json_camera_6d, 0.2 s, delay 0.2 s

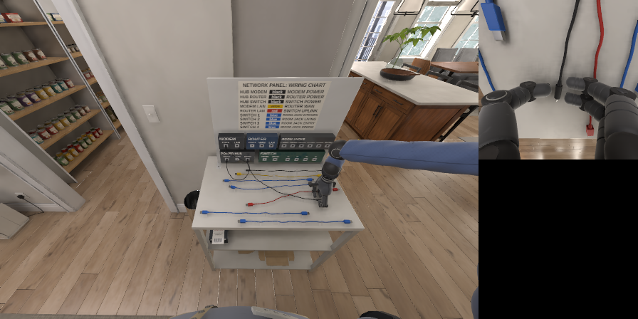R 459 233 924, 9 75 66, 9 -67 74, 22, tips 0 -23 159, 15 22 160, -15 22 160. Base. Head 0 42. Camera 811, -1 -74 -67
{"arm": {"position": [0.459, 0.233, 0.924], "rotation": [-0.992, 0.003, 0.125, 0.091, -0.665, 0.741], "gripper": 0.022, "thumb": [0.000, -0.023, 0.159], "index": [0.015, 0.022, 0.160], "middle": [-0.015, 0.022, 0.160]}, "base": [0.000, 0.000, 0.000], "head": [0.000, 0.734]}

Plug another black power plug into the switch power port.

{"arm": {"position": [0.460, 0.242, 0.932], "rotation": [-0.992, 0.002, 0.124, 0.091, -0.667, 0.739], "gripper": 0.023, "thumb": [0.000, -0.023, 0.159], "index": [0.015, 0.022, 0.160], "middle": [-0.015, 0.022, 0.160]}, "base": [0.000, 0.000, 0.000], "head": [0.002, 0.733]}
